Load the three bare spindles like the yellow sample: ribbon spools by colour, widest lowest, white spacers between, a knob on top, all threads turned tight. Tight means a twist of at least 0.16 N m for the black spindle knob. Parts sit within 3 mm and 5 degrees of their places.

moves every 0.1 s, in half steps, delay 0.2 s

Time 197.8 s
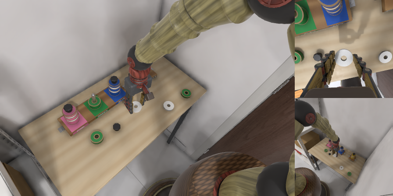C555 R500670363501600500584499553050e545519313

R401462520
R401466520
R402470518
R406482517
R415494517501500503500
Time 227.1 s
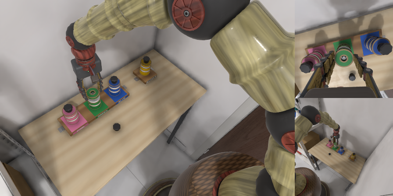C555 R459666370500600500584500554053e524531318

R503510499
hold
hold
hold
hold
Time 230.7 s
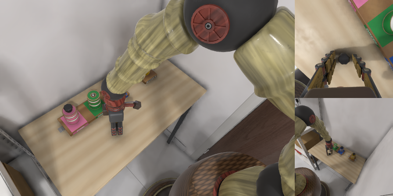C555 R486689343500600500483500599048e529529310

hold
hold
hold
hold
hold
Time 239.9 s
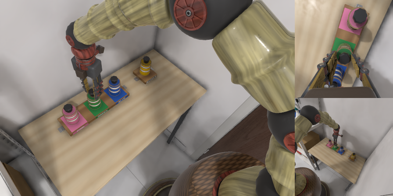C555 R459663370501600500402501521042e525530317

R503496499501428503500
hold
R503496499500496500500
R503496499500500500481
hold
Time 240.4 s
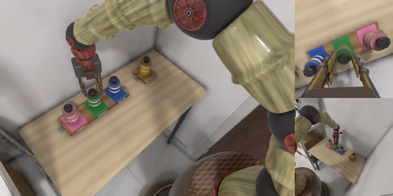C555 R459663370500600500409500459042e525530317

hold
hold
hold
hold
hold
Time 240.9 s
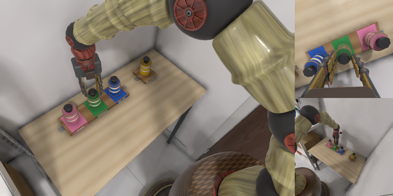C555 R459663370500600500409500459038e525530317

hold
hold
hold
R503496499500508500500
R503496499500546500500
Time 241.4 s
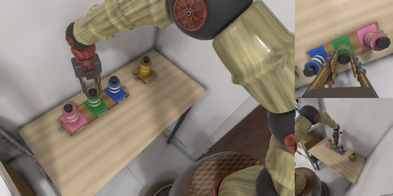C555 R459663370500600500409500459032e525530317

R503496499500588500500
R503496499500614500500
R504496500500618500500
R504496500500618500500
R504496500501618498500
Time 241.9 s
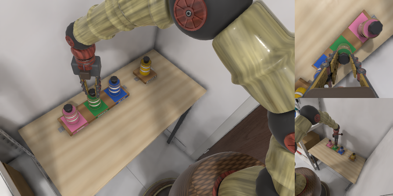C555 R459663370500600500402500520032e525530317

R505496498501620498500
R505496498500620500500
R505496498498620499500
R505496498498618499500
R505496498501618498500
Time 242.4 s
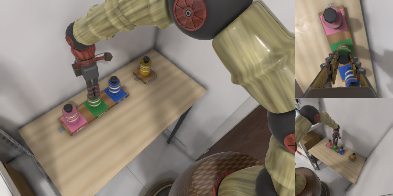C555 R459664370499600500468500595032e525530317

R505496498499618497500
R505496498498620499500
R505496498500620500500
R506496496500618500500
R504496495500618500500
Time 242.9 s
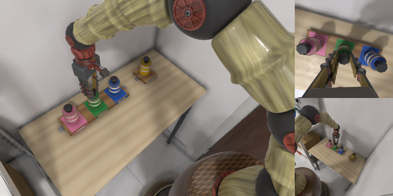C555 R459664370500600500566500575032e525530317

R504496495498618499500
R504496495498620499500
R504496495500620500500
R503496497501618498500
R503496497498618499500
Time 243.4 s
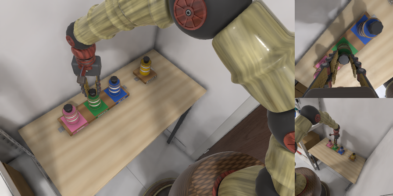C555 R459664370500600500598500480032e525530317

R503496497500618500500
R503496497499618497500
R503496497498612499510
R503496497500574500500
hold
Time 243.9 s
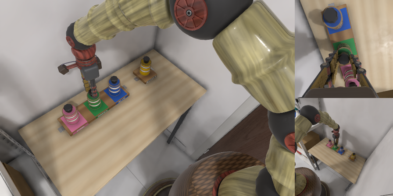C555 R459664370500600500533500406032e525530317

hold
R503496499498500499500
hold
hold
hold
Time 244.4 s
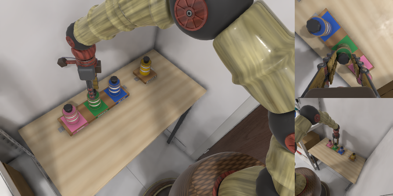C555 R459664370500600500511500401042e525530317

R501496498500454500500
R501496498500406500500
R503496499499382502500
R503496499499382502500
R504496500499382502500
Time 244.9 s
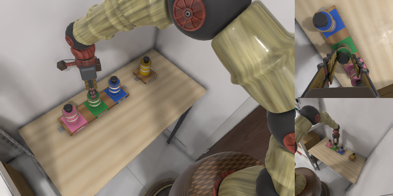C555 R459664370501600500550500414042e525530317

R503496499500382500500
R503496499500382500500
R503496499499380502500
R503496499499380502500
R503496499499382502500
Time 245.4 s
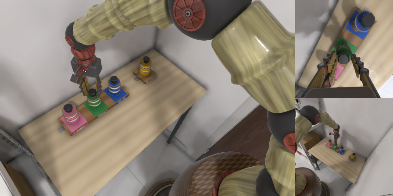C555 R459664370500600500600500500042e525530317

R503496499500382500500
R503496499500382500500
R503496499499382502500
R503496499499382502500
R503496499499380502500
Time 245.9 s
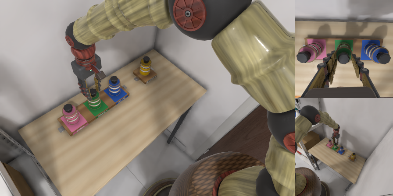C555 R459664370500600500550500586042e525530317

R503496499502380501500
R503496499502382501500
R503496497500382500500
R503496497499382502500
R503496499499382502500
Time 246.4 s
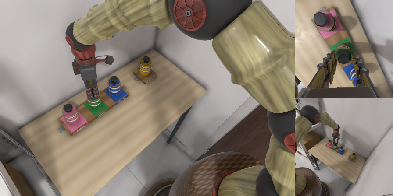C555 R459664370500600500450500587042e525530317

R503496499500382500500
R503496499500380500500
R503496499499380502500
R503496499499388502500
R503496499500428500500
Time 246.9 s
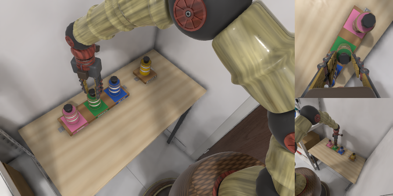C555 R459664370500600500400500500042e525530317

hold
R503496499500496500500
R503496499499500502481
hold
hold
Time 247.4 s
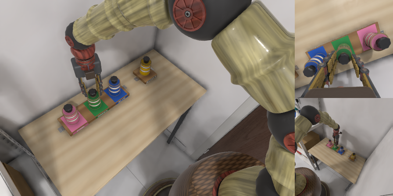C555 R459664370500600500409500459042e525530317

hold
hold
hold
hold
hold
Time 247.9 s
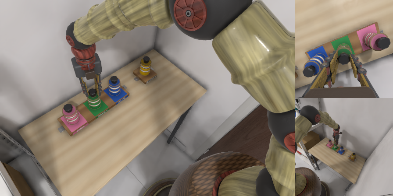C555 R459664370500600500409500459033e525530317

hold
hold
R503496499500508500500
R503496499501546498500
R503496499501590498500
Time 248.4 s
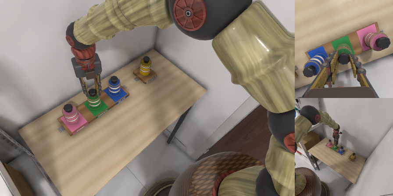C555 R459664370500600500409500459032e525530317

R503496499501614498500
R504496500501618498500
R504496500501618498500
R504496500501618498500
R505496498501618498500
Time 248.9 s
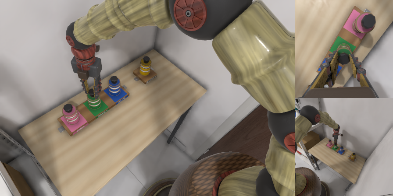C555 R459664370499600500408499539032e525530317

R505496498499618497500
R505496498499620497500
R505496498499620497500
R505496498499618497500
R505496498499618497500
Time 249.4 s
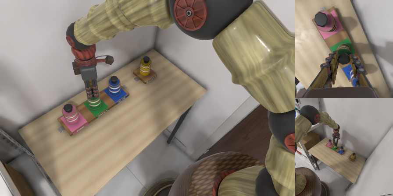C555 R459664370499600501488499599032e525530317

R505496498498620499500
R506496496498620499500
R506496496498618499500
R504496495498618499500
R504496495498618499500
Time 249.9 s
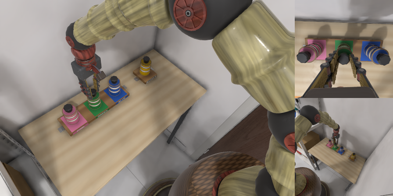C555 R459664370500600501580500560032e525530317

R504496495498620499500
R504496495498620499500
R503496497498620499500
R503496497500618500500
R503496497500618500500
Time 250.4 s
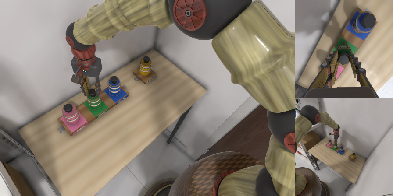C555 R459664370500600500592500461032e525530317

R503496497500618500500
R503496497500612500510
R503496497500572500500
R503496497500530500500
hold
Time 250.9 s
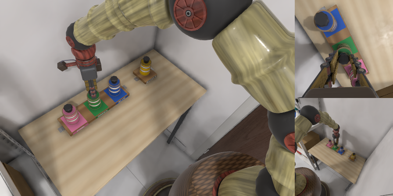C555 R459664370500600500517500401032e525530317

hold
hold
hold
hold
R503496499500454500500
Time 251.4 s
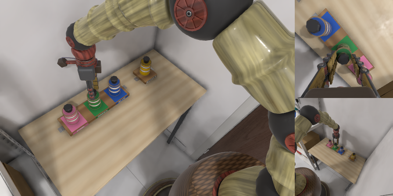C555 R459664370500600500511500401042e525530317

R503496499500408500500
R501496498500382500500
R501496498499382502500
R503496499499382502500
R504496500500382500500
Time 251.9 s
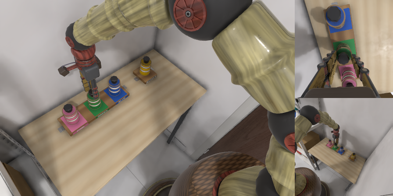C555 R459664370500600500574500433042e525530317

R504496500500380500500
R503496499500380500500
R503496499500382500500
R503496499500382500500
R503496499500382500500
